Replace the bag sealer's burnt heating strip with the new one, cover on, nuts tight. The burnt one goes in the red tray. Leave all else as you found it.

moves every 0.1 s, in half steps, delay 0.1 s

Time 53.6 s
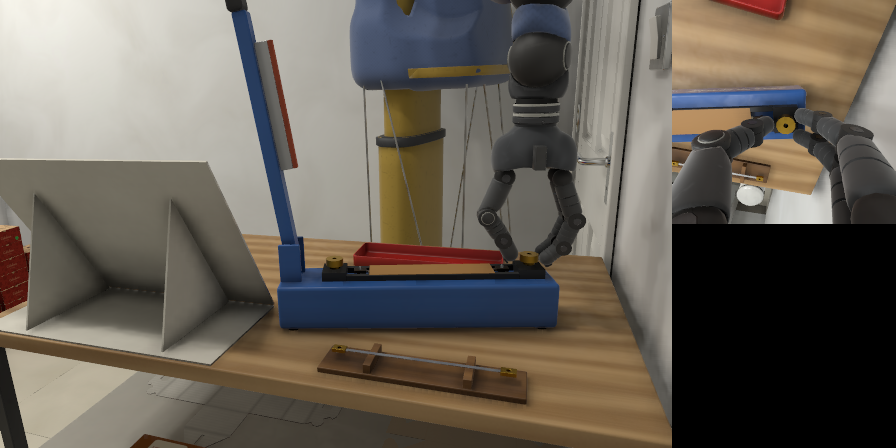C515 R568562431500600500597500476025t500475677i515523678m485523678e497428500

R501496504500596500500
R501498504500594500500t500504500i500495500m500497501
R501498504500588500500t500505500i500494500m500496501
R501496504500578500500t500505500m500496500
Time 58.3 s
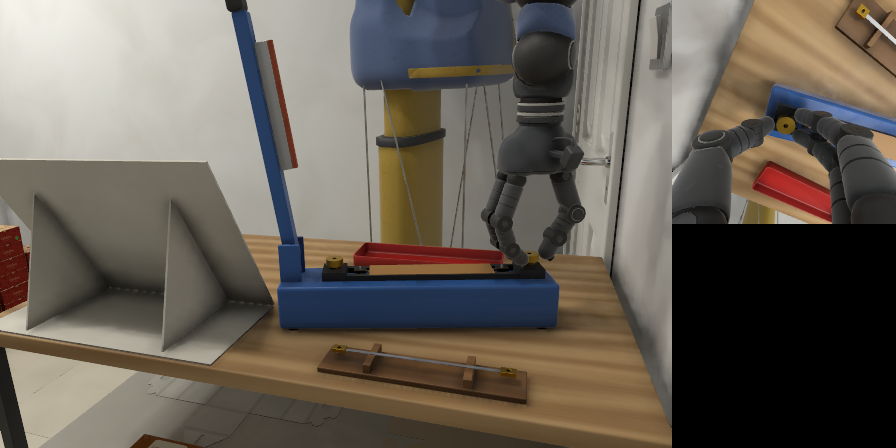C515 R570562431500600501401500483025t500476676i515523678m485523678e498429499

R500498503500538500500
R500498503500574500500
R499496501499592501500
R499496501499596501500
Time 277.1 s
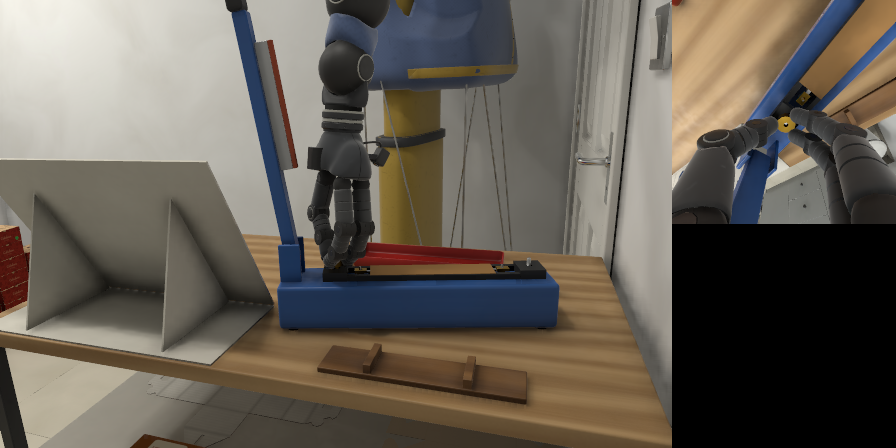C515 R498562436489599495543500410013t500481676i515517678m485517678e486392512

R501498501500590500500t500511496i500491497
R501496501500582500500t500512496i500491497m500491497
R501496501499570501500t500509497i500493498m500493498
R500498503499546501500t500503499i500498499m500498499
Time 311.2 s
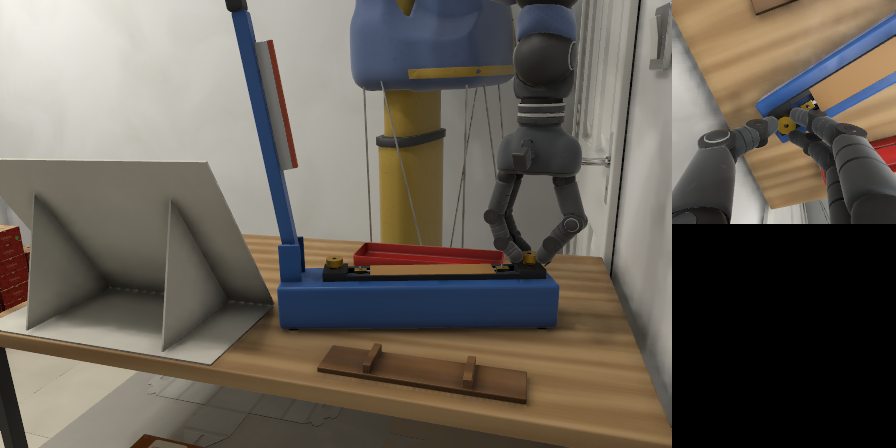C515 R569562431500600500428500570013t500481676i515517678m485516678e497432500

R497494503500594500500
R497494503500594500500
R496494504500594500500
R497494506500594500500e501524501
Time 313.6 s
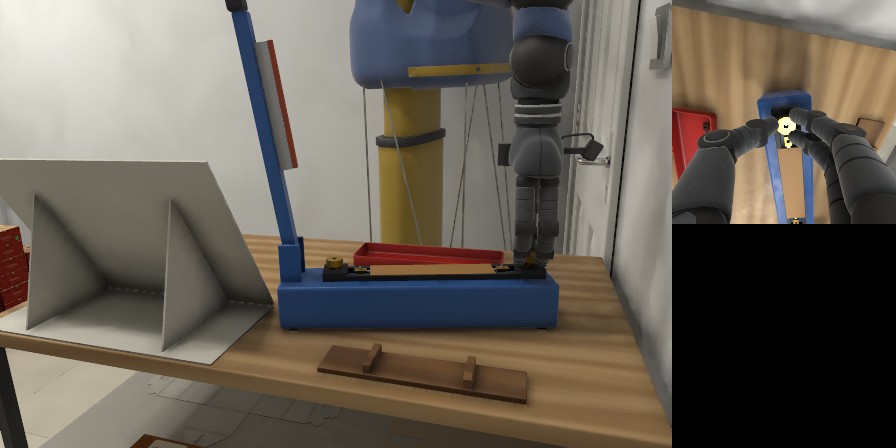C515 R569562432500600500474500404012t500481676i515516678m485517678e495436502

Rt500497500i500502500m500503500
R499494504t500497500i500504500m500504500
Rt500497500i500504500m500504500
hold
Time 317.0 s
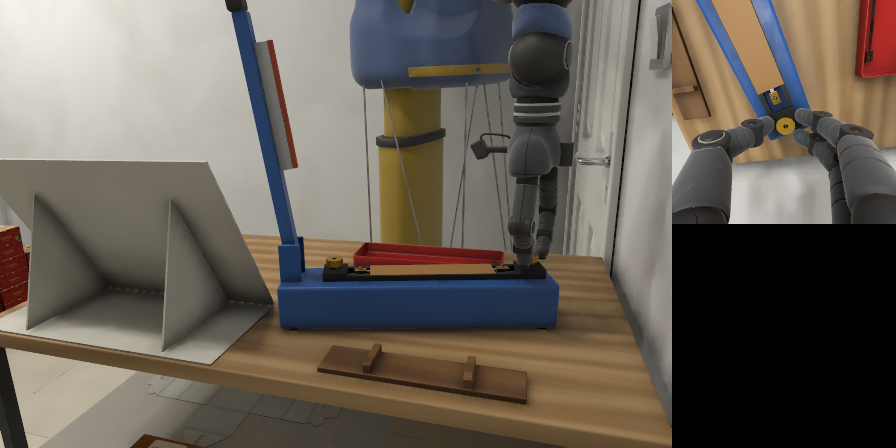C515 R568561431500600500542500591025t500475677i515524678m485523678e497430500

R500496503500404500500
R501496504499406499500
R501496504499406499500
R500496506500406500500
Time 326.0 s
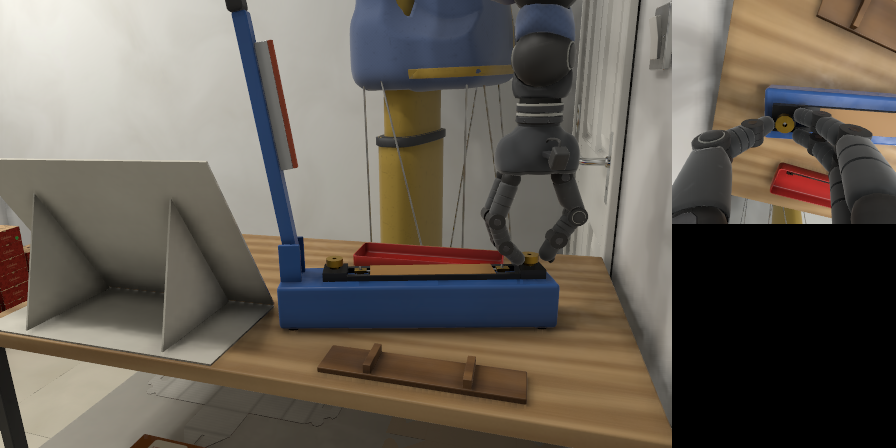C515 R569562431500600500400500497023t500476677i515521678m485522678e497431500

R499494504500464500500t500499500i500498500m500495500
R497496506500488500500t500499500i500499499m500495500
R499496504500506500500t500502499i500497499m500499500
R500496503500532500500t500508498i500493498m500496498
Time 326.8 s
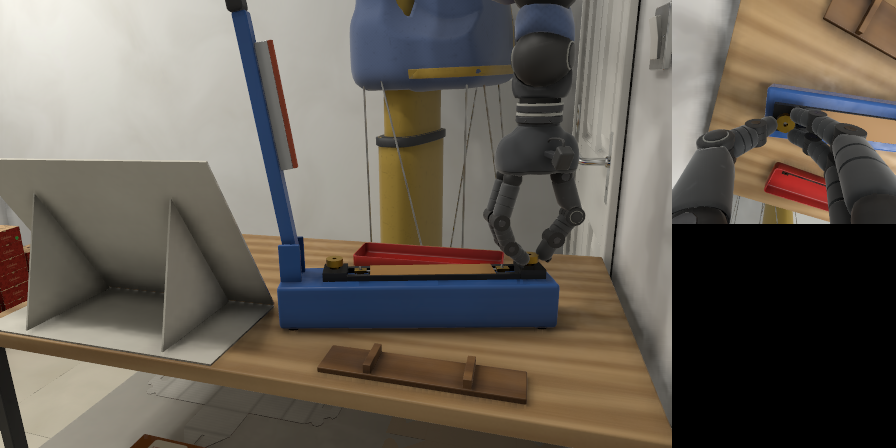C515 R569562431500600500400500506014t500480677i515517679m485516678e497430500

R497496500500594500500
R496496501500594500500i500489496
R496496501499594501500
R494494503499594501500
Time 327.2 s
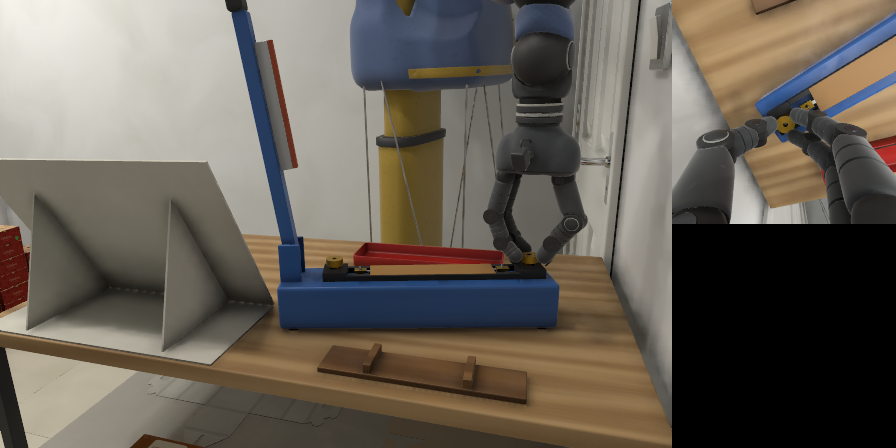C515 R569562431501600500428500570013t500480676i515517678m485515677e497430500

R494496503500594500500
R494496503500594500500
R493494504500594500500e497524503
R493496504500594500500e497524503
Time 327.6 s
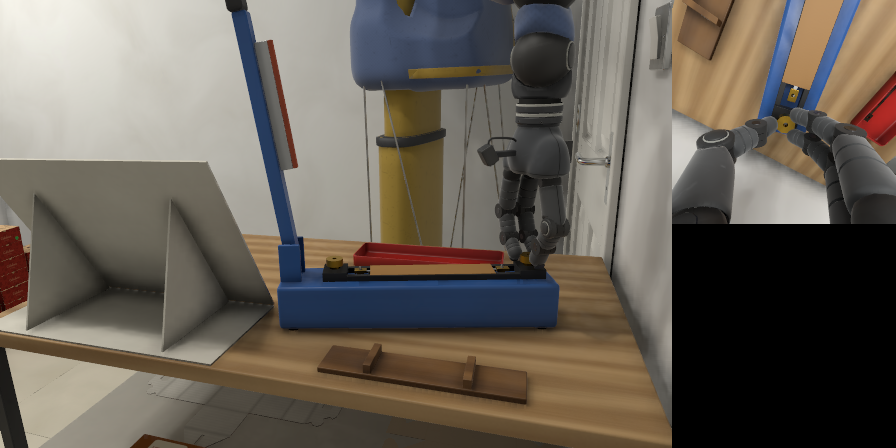C515 R569562431501600500491500600013t500480676i515517678m485515677e497430500

R493494504500600500500
R494494506499596501500
R494494506499594501500
R496496507500594500500
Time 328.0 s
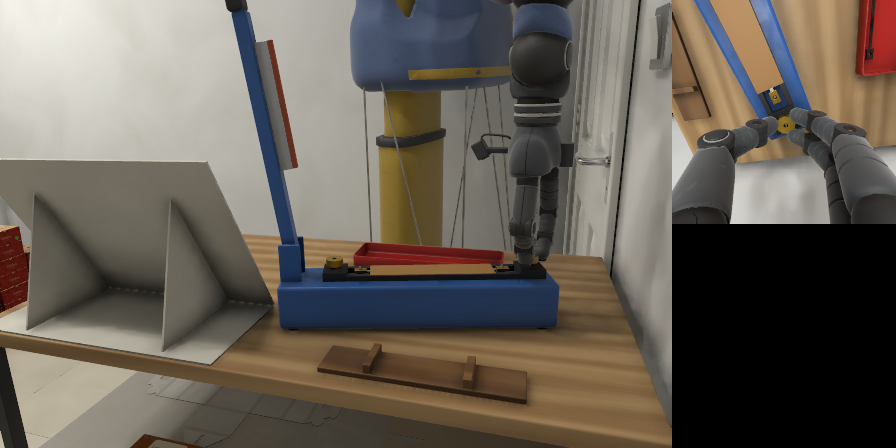C515 R569562431501600500551500586013t500481676i515516678m485516678e497430500

R496496507500594500500
R496494507500594500500
R496494507500594500500
R497496506500594500500
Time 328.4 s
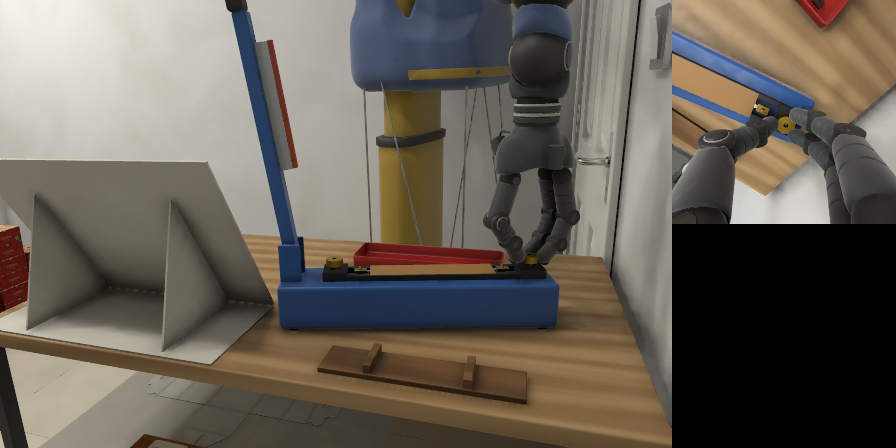C515 R568562431500600500597500523012t500481676i515516678m485516678e497430500

R497494506499594499500
R497494506499594499500
R499496507500594500500e493534507
R500496506500594500500
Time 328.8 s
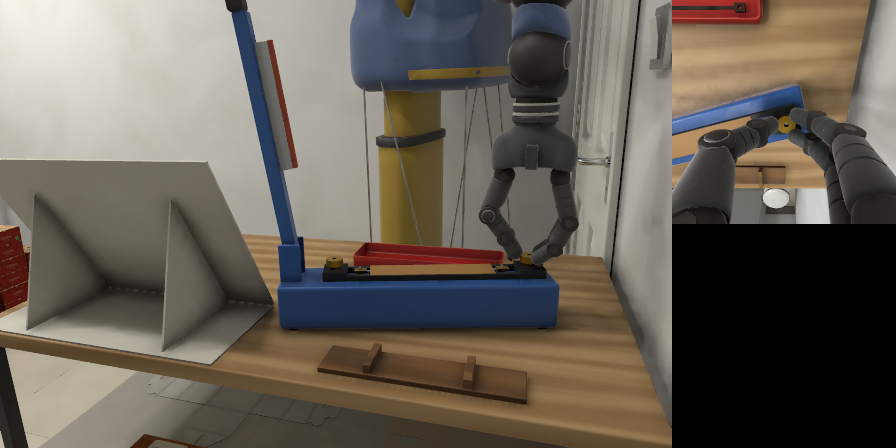C515 R568562431500600500589500454012t500482676i515516678m485516678e497428500

R497496506500594500500
R499494504499594499500
R499496504499594499500
R499494504500592500500
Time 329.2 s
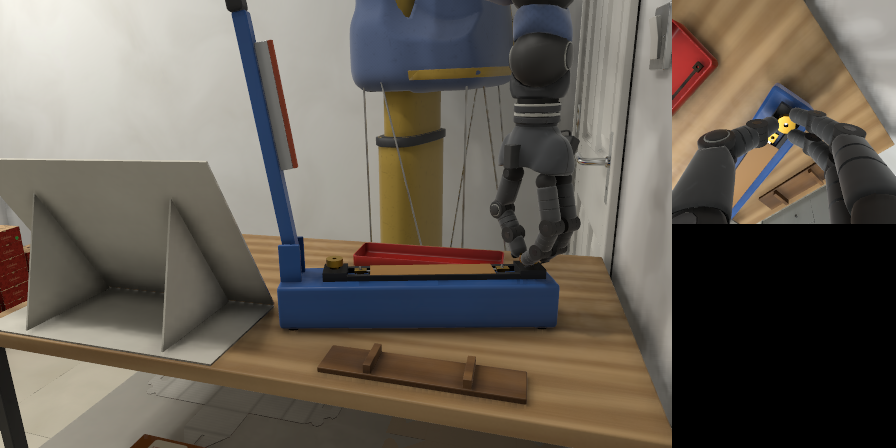C515 R569562432500600500537500407012t500482676i515516678m485516678e496431500

R499496504500586500500
R499496504499572499500t500507497i500493497m500494498e499530504
R497494506497546500500t500502500i500499500m500499500
R497496506499524501500t500499500i500501500m500501500
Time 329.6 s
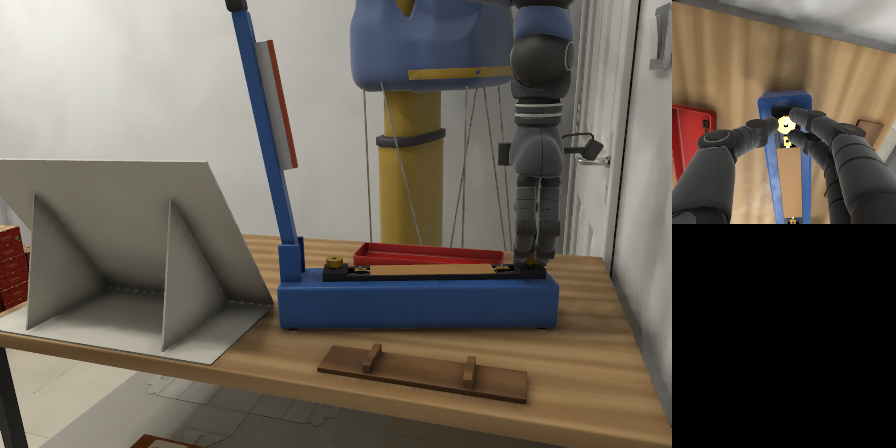C515 R569562432500600501475501403012t500481676i515516678m485516678e495436501

R497496506t500498500i500503500m500503500
Rt500497500i500504500m500504500
Rt500496500i500506500m500505500
Rt500496500i500506500m500505500
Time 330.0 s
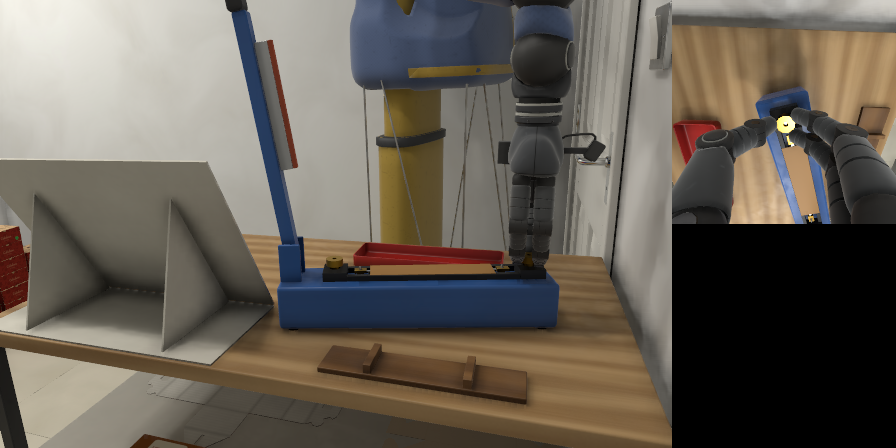C515 R569562432500600500465500406017t500479676i515519678m485518678e495437501

Rt500498500i500504500
Ri500501500
hold
hold
R497496506499460499500
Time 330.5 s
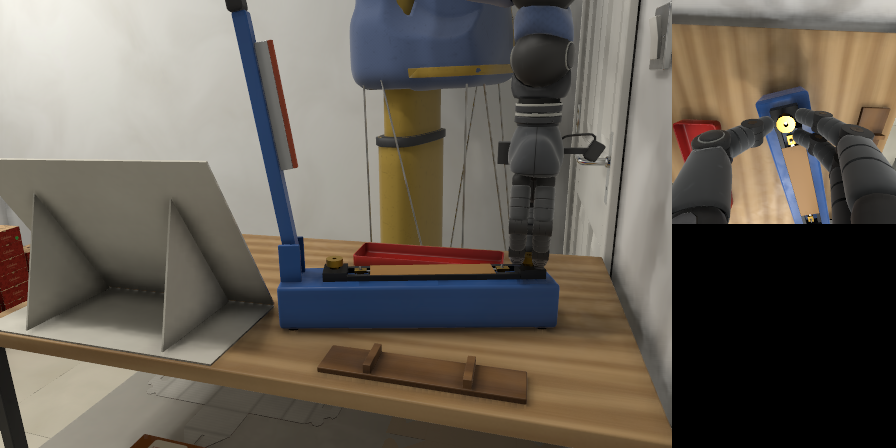C515 R569562432500600500465500406025t500475677i515524678m485523678e495437501

R497496506499420499500
R496494504500406500500
R494494503500404500500
R494494503500404500500
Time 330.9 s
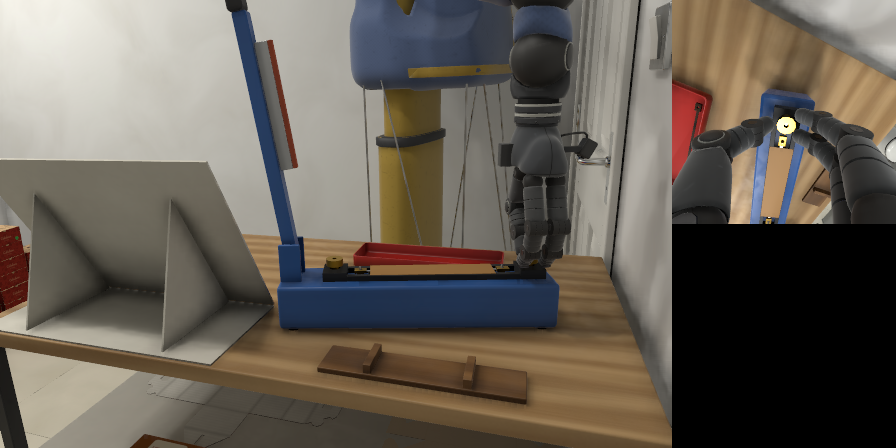C515 R569562432500600500512500401025t500475677i515524678m485523678e496433501

R494494503500404500500
R496496504500404500500
R496496504500404500500
R496496504500404500500
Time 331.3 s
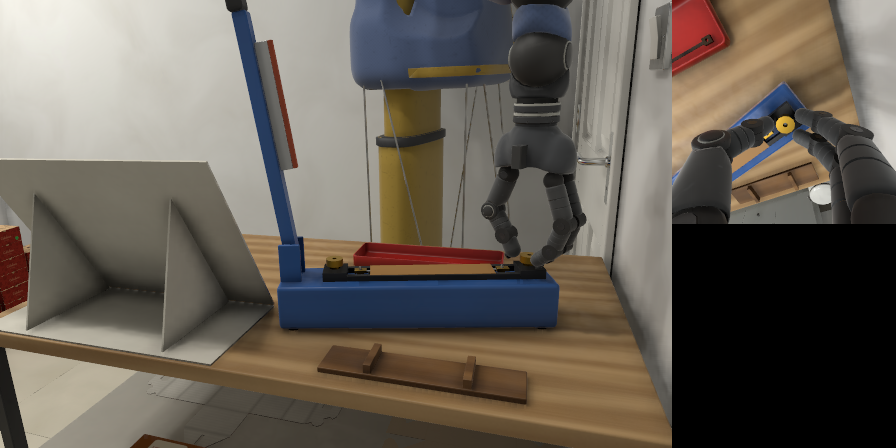C515 R568562431500600500575500434025t500475677i515524678m485523678e496430500

R496494501500406500500
R499494501500408500500
R499496501500408500500
R499496501500408500500
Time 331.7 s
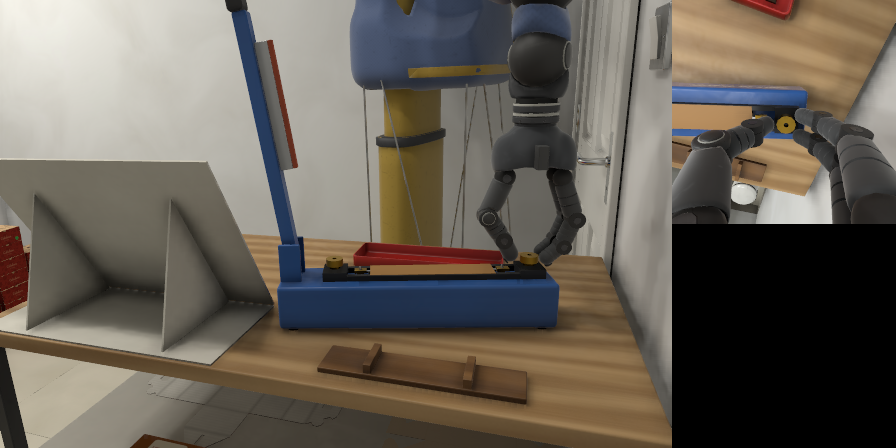C515 R568562431500600500600500500025t500475677i515524678m485523678e496430500

R499496504500408500500
R500496503497408500500
R500496503497408500500
R500494503500406500500
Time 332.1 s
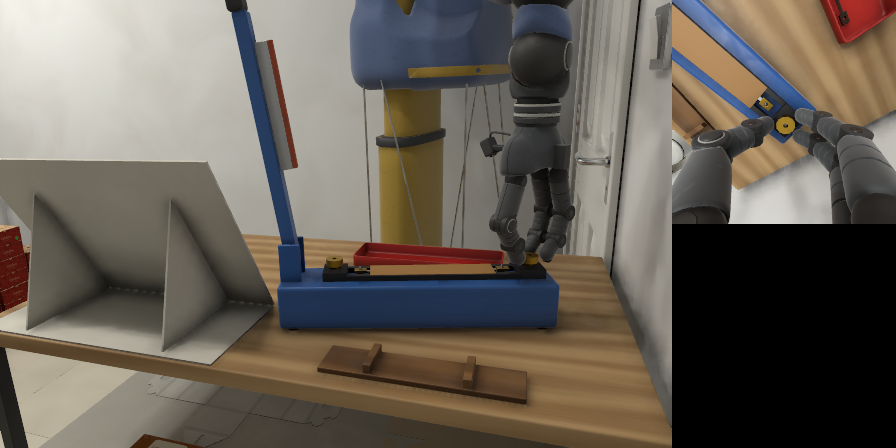C515 R568562431500600500577500564025t500475677i515524678m485523678e497430500

R500494503500404500500
R500496503500404500500
R500496503500404500500
R501496504500404500500
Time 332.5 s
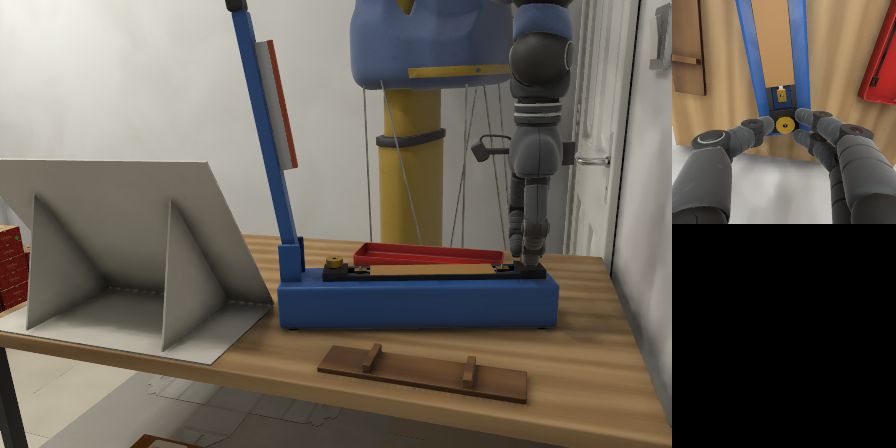C515 R569562431500600500515500599025t500475677i515524678m485523678e497431500

R501496504500404500500
R501496504500404500500
R501496504499404499500
R500496506497404500500
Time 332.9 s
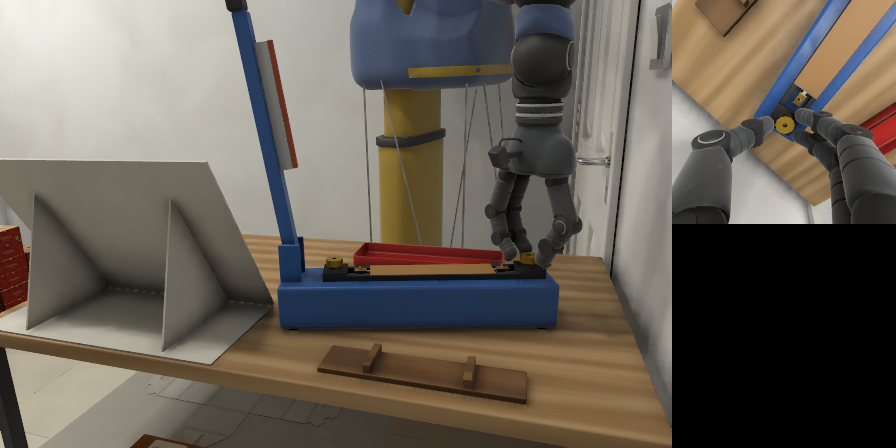C515 R569562431500600501445500584025t500475677i515524678m485523678e497432500

R500496506499404501500
R500494506500404500500
R499496504500404500500
R499496504500408500500t500505500i500494499m500496500
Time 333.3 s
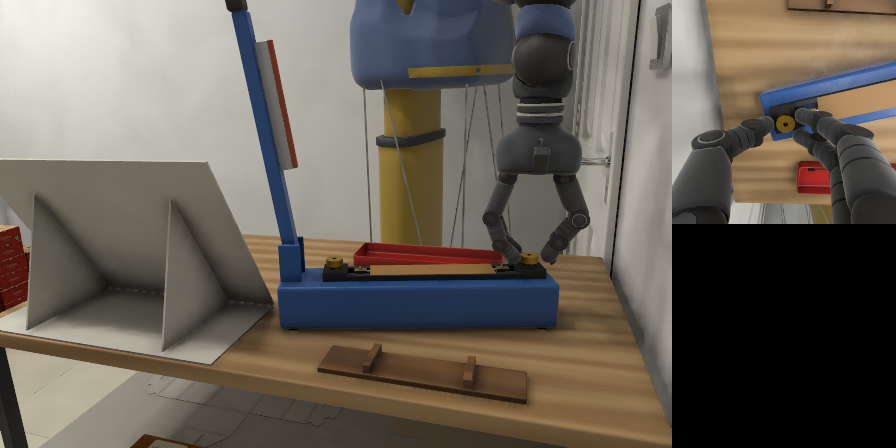C515 R569562431500600500403500526025t500475677i515524678m485523678e497430500

R497496506500414500500
R499496504500428500500t500505500i500494500m500496500
R499496504500456500500t500505500i500495500m500496500
R499496504500482500500t500499500i500499500m500496500
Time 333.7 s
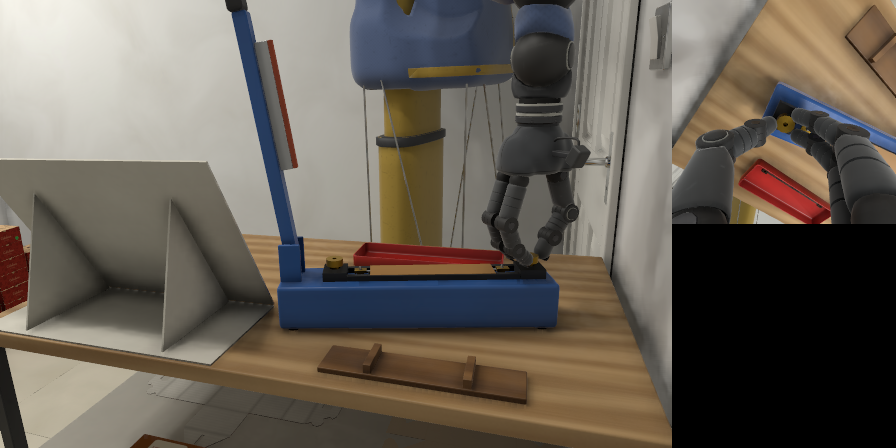C515 R569562431500600500407500463017t500479677i515519678m485520678e497430500

R499496504500502500500t500499500i500501500m500496501
R499496504500524500500t500503499i500498499m500499500
R500496503500554500500t500509497i500494498m500498498
R499496501500578500500t500512496i500490497m500494497
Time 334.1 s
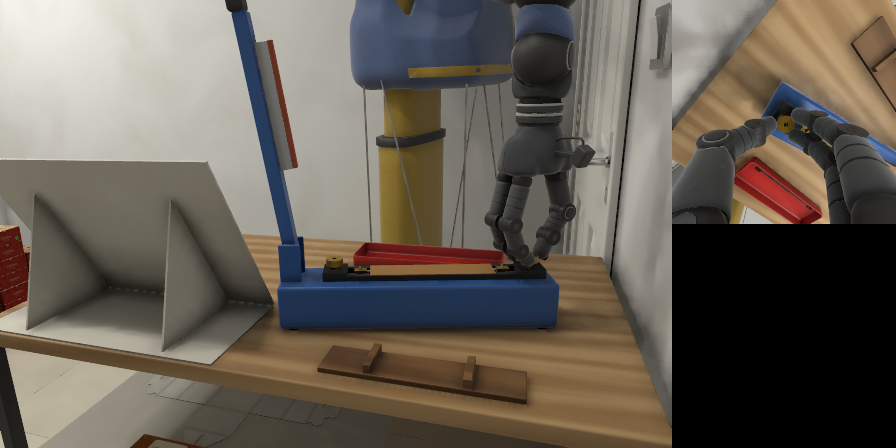C515 R569562432500600500407500463016t500479677i515519678m485517679e497430500

R499496501500590500500t500514494i500489496m500491496
R499496501499594501500t500513495m500492497
R499496501499596501500
R496496501499596499500
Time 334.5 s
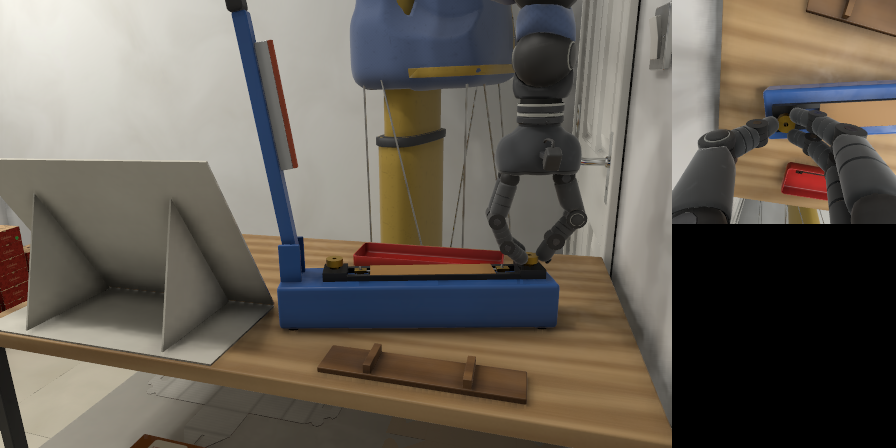C515 R570562431500600500403500526012t500482676i515517678m485516677e497431500

R496496501499594499500
R496494501500594500500
R497494503500594500500
R496496504500594500500
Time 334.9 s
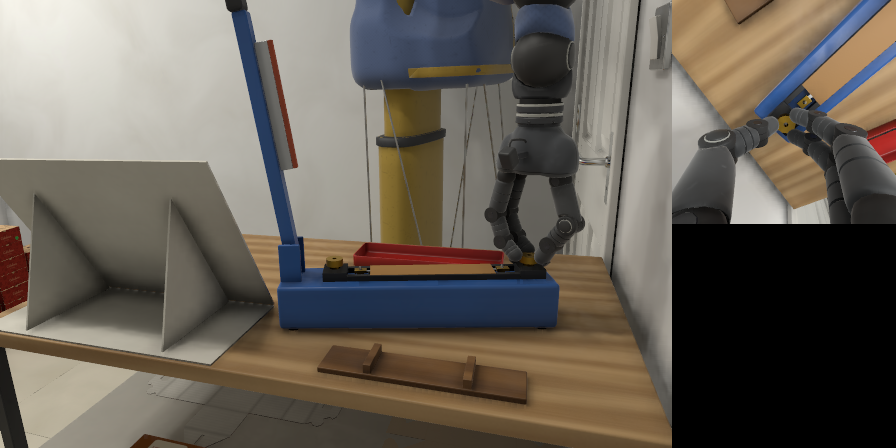C515 R569562431501600500444500583012t500482676i515517678m485516677e497431500

R496494504500594500500e499528501
R496494504500594500500
R494494506500598500500
R494494506500596500500
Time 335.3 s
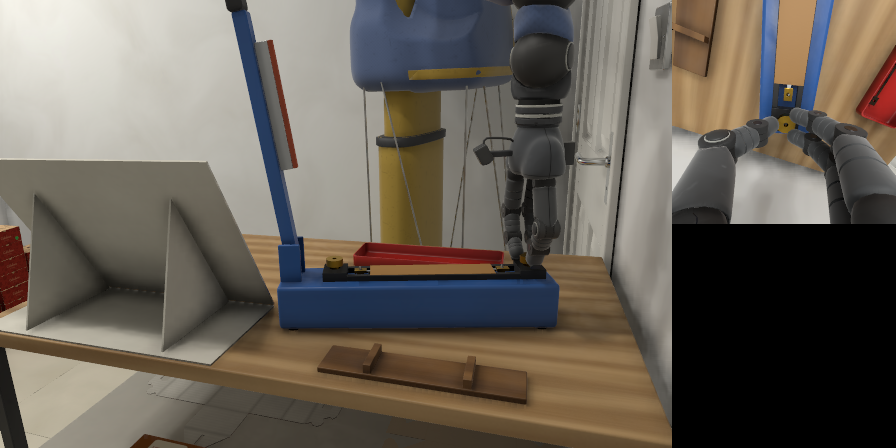C515 R569562430501600500512500599012t500482676i515517678m485515677e497431500

R496494507500594500500
R496494507500594500500
R496494507500594500500t500513495m500494498
R496494507500596500500
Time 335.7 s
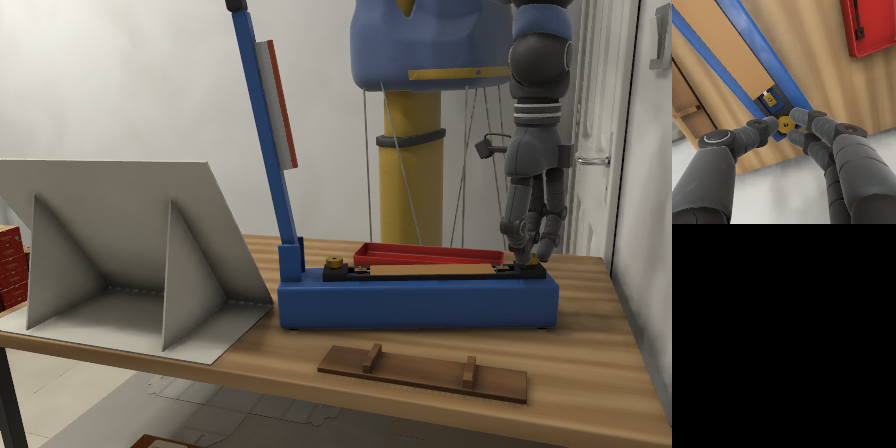C515 R568562431500600500575500567012t500482676i515517678m485515677e497429500

R497494508500596500500
R499494507500594500500
R499494507500594500500
R500494508500594500500
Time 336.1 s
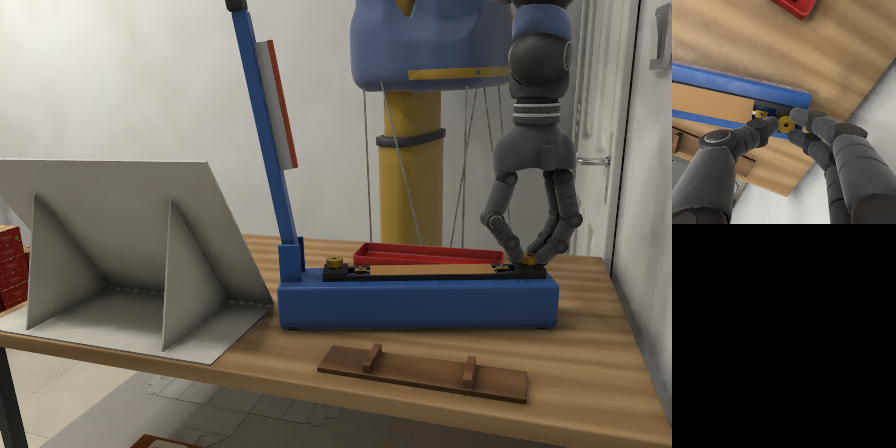C515 R568562431500600500600500510012t500482676i515517678m485516677e497429500

R500494508499594499500e496526504
R499494507499594499500
R499494507500594500500
R501494507500596500500e500532503
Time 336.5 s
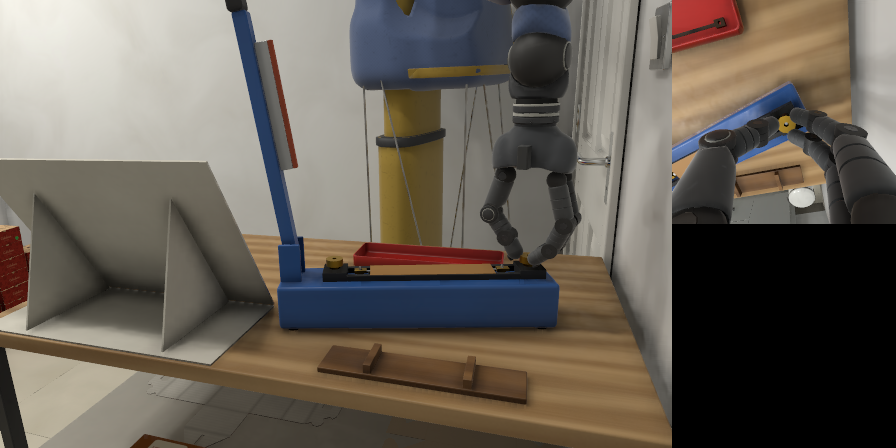C515 R568562431500600500582500442012t500482676i515517678m485516677e496430500

R500496506499594499500e497520503
R501494504499588499500
R500496506499584499500
R499496504500558500500
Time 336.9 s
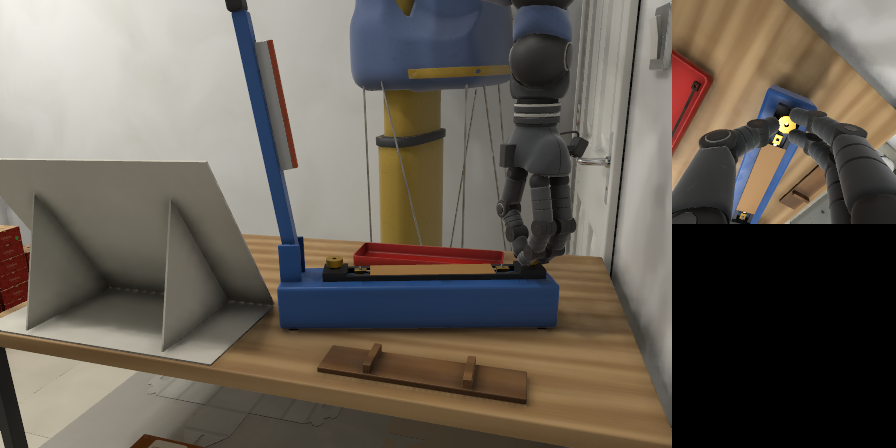C515 R569562432500600500518500402011t500483676i515516678m485517678e496432500

R499496504500530500500
Rt500510496i500492497
Rt500508497i500493498m500493498
Rt500504499i500497499m500496499
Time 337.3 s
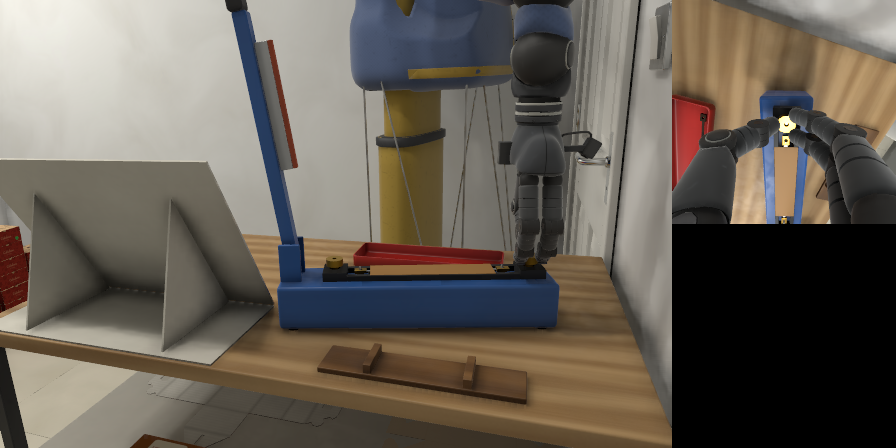C515 R569561432500600500489500401011t500483676i515516677m485517678e495435501

R497498503
hold
hold
hold
R499498504499512499500
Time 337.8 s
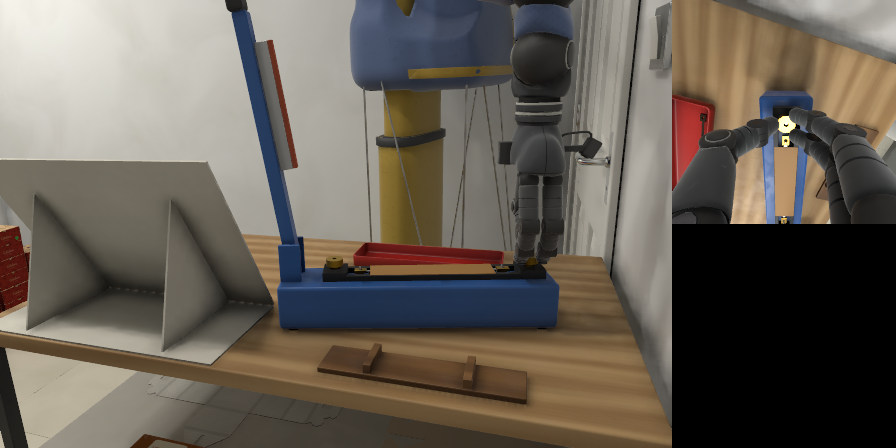C515 R569561432500600500489500401012t500482677i515516678m485518678e495435501

R499498504499524499500
R499498504500532500500
R497498503500534500500
R496500504500522500500i500499500
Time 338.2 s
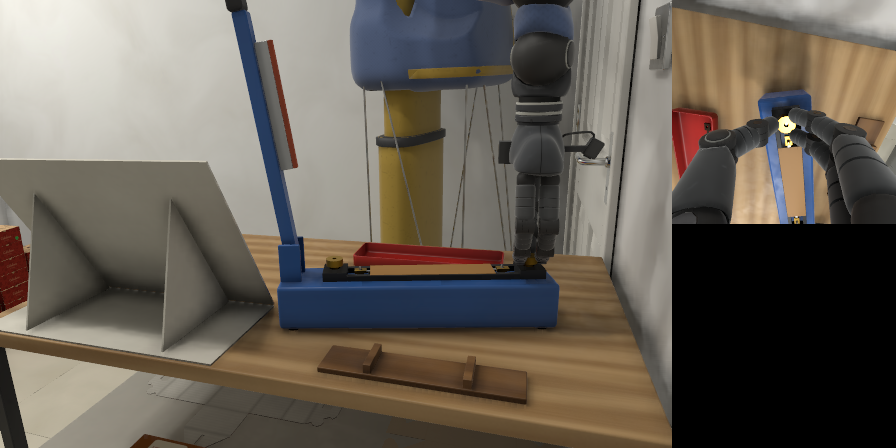C515 R569561432500600500474500403012t500482677i515515677m485519678e495436501

hold
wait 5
Rt500503499m500497499
Rt500501500m500499500
Rt500498500i500502500m500502500
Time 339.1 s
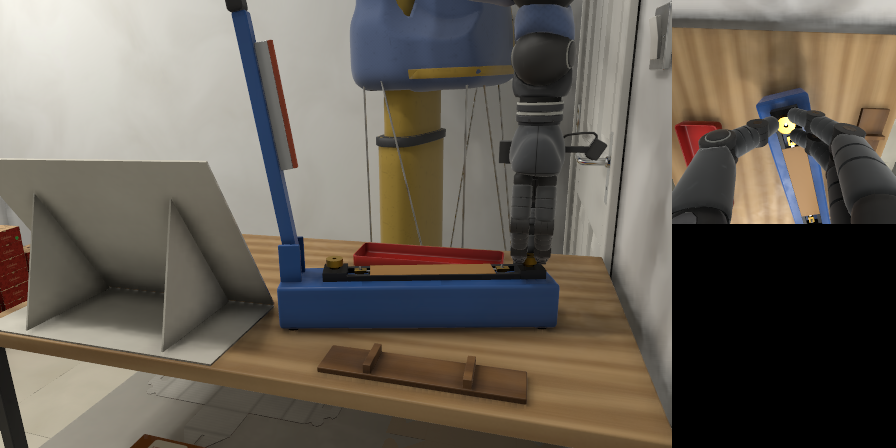C515 R570561432500600501465501406013t500481677i515514677m485520679e495438502

Rt500497500i500503500m500503500
Rt500496500i500505500m500504500
Rt500495500i500508501m500505500
Ri500510502m500502500
Ri500508502
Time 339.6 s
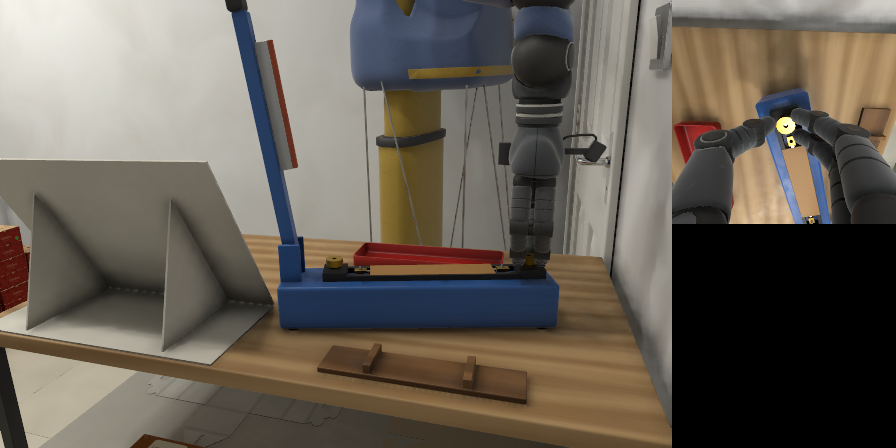C515 R569562432500600501465501406023t500476677i515520677m485524679e495438502

Ri500503501m500499500
hold
R497494506497486500500i500499500
R497494506499464499500
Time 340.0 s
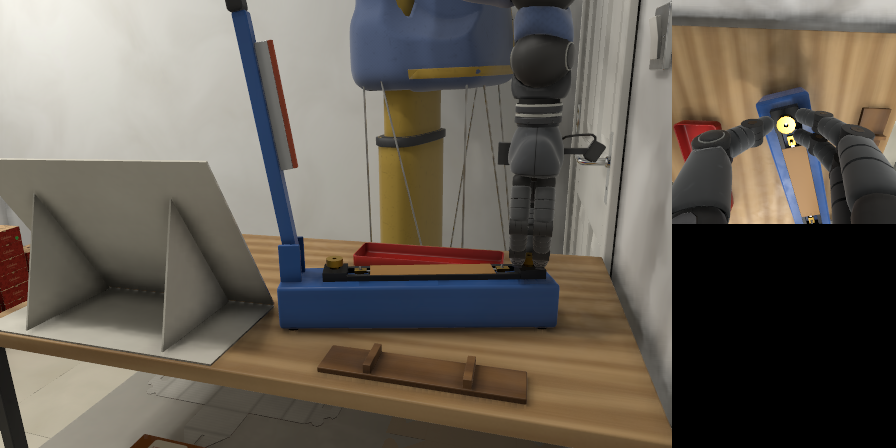C515 R569562432500600500466501406027t500475677i515524678m485524678e495438502

R496494504500452500500
R496496504500454500500
R496494504500468500500t500506500i500494500m500494500
R496494504500486500500
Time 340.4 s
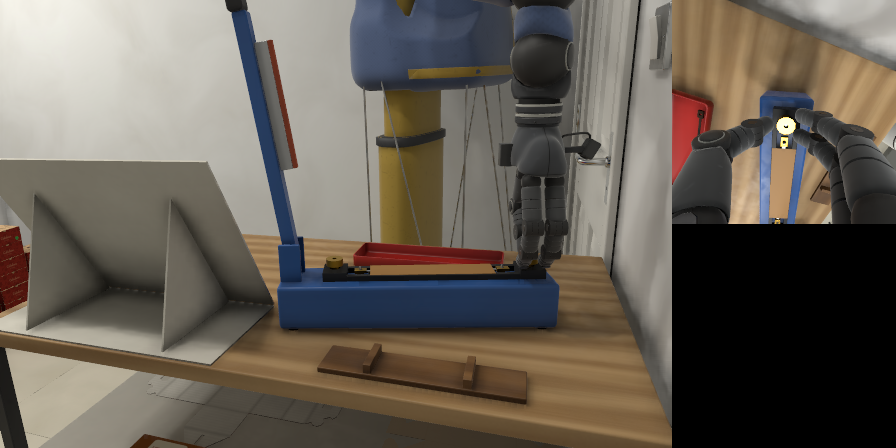C515 R569562432500600500498500400026t500475677i515524678m485524678e495435501

Ri500494500m500494500
Ri500494500m500494500
Rt500500499i500494500m500499500
Rt500502499i500499499m500498499
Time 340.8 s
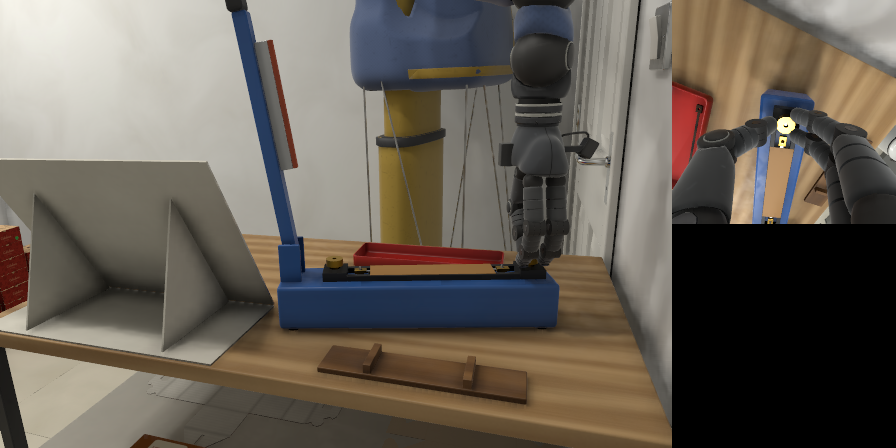C515 R569562432500600500501500400015t500480677i515517679m485518679e496434501

Rt500507498i500497498m500495498
Rt500511497i500494497m500491497
R497494506500508500500
R497494506500522500500m500491497
R497496506497532500500t500510496i500493497m500490496
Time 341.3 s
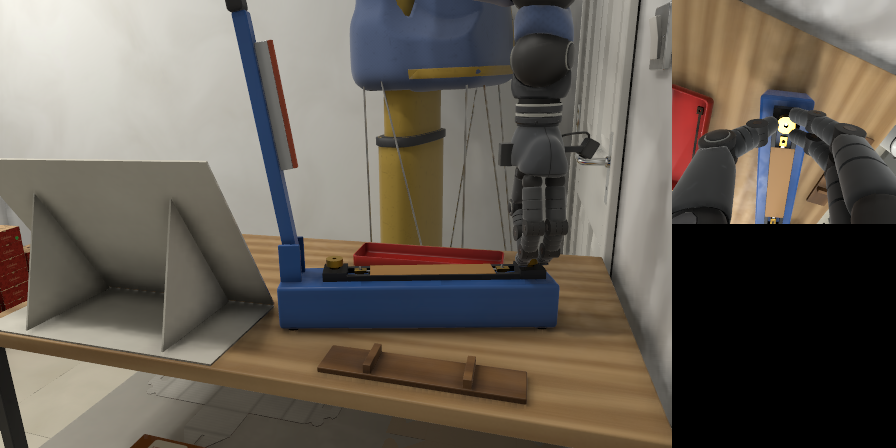C515 R569562432500600501497501400013t500481677i515516678m485518679e496435501

R497496506497536500500t500511495i500492497m500489496
R496494504500536500500t500513495i500492497m500487495
R496496504500532500500
R496496504500522500500
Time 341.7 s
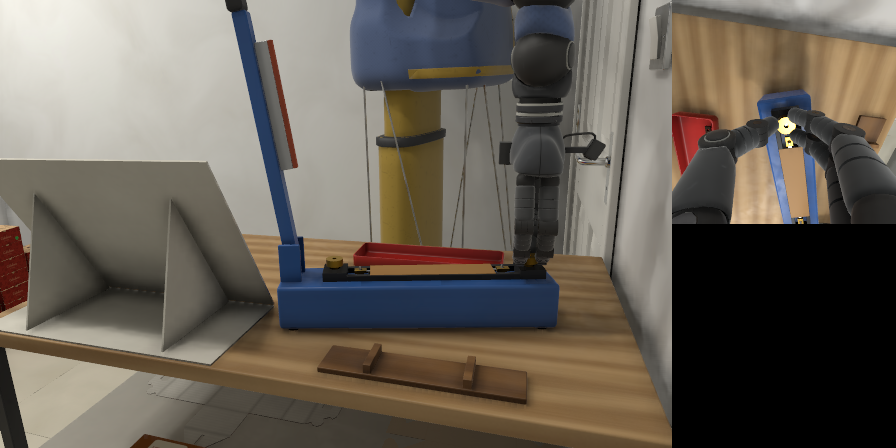C515 R570562432500600500472500404012t500482676i515514677m485519679e495436501

Ri500495498
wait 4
Rm500485494
hold
hold
Rt500506498i500498500m500492498
Rt500501500i500499500m500500501
Rt500498500i500502500m500501500
Rt500497500i500503500m500502500
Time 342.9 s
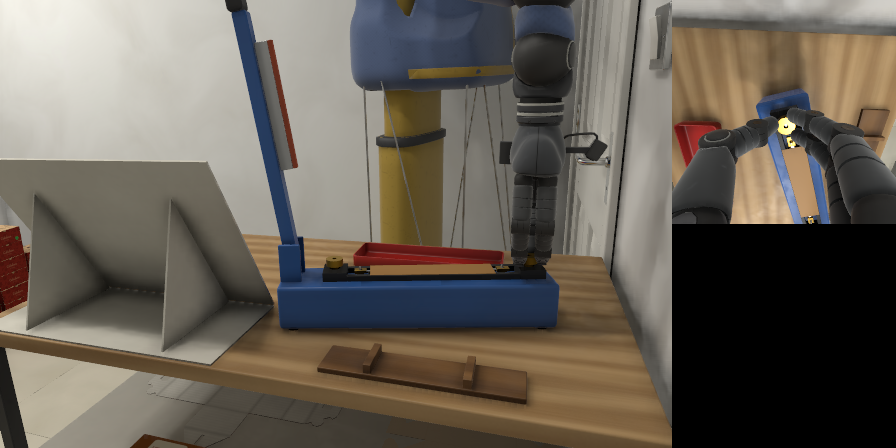C515 R570562432500600500465500406013t500481677i515513678m485521680e495437501

Rt500496500i500504500m500503499
Rt500493500i500511500m500507499
Ri500513501m500505499
Ri500512501m500503500
